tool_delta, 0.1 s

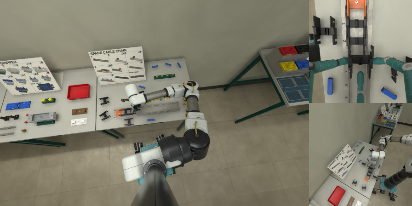R -139 1020 358, -1 100 1, 38 0 92, 43, tips 0 -35 199, 29 19 200, -11 7 196. Base. Camera 1094, 0 93 36, 100 0 0

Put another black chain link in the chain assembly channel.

R488495512501499498485t500512498i490485496m499501500 B500500500
